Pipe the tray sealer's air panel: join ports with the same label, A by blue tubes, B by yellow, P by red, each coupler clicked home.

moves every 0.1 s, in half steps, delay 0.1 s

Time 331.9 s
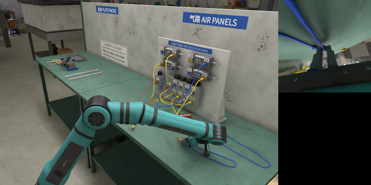C524 R561677490447560559425499434013

R479414523500518500500
R471410537500530500500
R467410545500540500500
R466414549502546500500
R466416553502548500500
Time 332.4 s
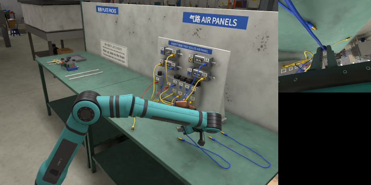C524 R556660497459560569414499449013

R467418555502548498500
R467418557502548498500
R467418557502550498500
R468420559502550500500
R470422560502550500500
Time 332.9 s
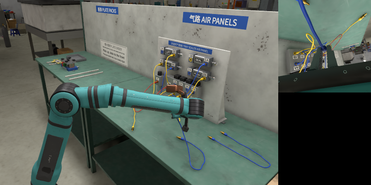C524 R550642509487559579401499484013

R472422562500548498500
R474424564500548498500
R477424567500548498500
R480430572502550498500
R486434575502550498500
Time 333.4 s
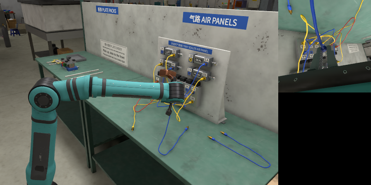C524 R545629521511559580401499514013

R491438578502550498500
R499442581502548498500
R506448587502548498500
R514456588500548498500
R522462590501550496500
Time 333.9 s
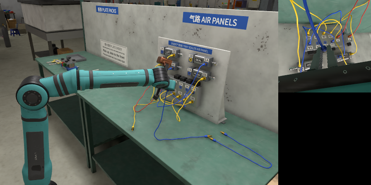C524 R546619537537559572411498546013

R530470589501550496500
R543482585501548496500
R554494581501546496500
R563508575503542496500
R566520570503534496500
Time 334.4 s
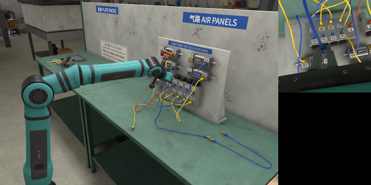C524 R556617555560558555433499574013

R565534565502522498500
R559546562500512498500
R556556557
R549560552
R541558542
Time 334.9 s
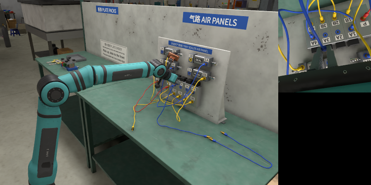C524 R567626567565557550439500579013

R531546532
R517528517
R507512507
hold
hold
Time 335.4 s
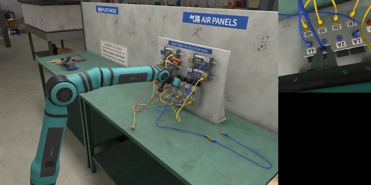C524 R571632571565557550439500579013

hold
hold
hold
R499496494
hold
hold
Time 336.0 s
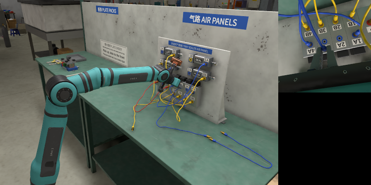C524 R571632571565557550439500579013

hold
hold
R502512500
R506526503
R509538506
R511540508
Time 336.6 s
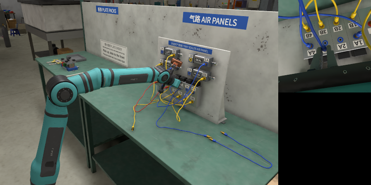C524 R572637572565557550439500579013

R513532509
R514522511
R514512511
R514506511
R513500509
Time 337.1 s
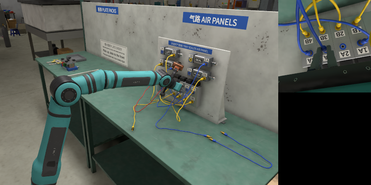C524 R575641574565557550439500579013

R513498509
R513496509
R513496509
R513496509
R511496506
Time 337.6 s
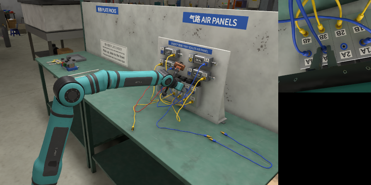C524 R578641576565557550439500579013

R507496505
hold
hold
R502496500
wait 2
R506496503
R509498506
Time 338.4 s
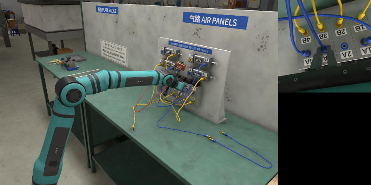C524 R578641576564558550439500579013

R514498511
R520500514
R521502516
R520502514
R516502511
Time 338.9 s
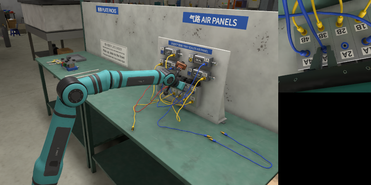C524 R580641577564559550439500579013

R516502511503502496500
hold
hold
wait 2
R506498503
R497496495
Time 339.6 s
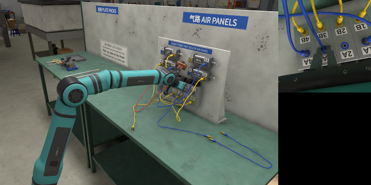C524 R580641577564559550439500579013

R495494495
R495494495
hold
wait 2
R497494495500500498515
hold
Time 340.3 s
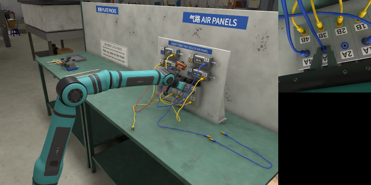C524 R580641577565557550439500579013

hold
hold
hold
hold
hold
hold
